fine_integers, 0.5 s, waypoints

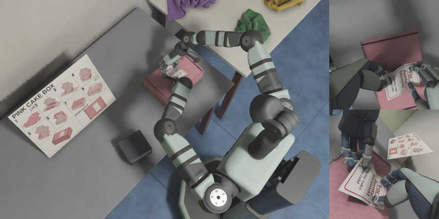R 596 -213 96, 1 3 -100, 46 89 3, 36, tips 12 15 104, 17 64 105, 4 63 105, -10 64 102. L 529 -180 110, 50 -73 -46, 16 -45 88, 0, tips 13 -34 104, 18 -44 106, 4 -43 105, -10 -38 102. Base. Camera 125 465 1585, 22 -31 -93, -78 -62 2
59629,-21314,9567,-7484,-30492,-464,3573,1190,1497,10444,1749,6358,10507,372,6302,10522,-1012,6409,10182,52920,-18039,10978,20194,4893,4469,0,1303,-3360,10412,1801,-4364,10569,376,-4297,10533,-1016,-3751,10187,0,0,0

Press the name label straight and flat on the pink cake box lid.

59576,-21360,9338,-7634,-30450,-484,3582,1278,1535,10427,1744,6330,10488,372,6321,10527,-1017,6428,10178,52962,-18068,10928,20209,4899,4453,0,1273,-3716,10307,1768,-4098,10476,383,-4109,10447,-1010,-3733,10177,7,-44,-2
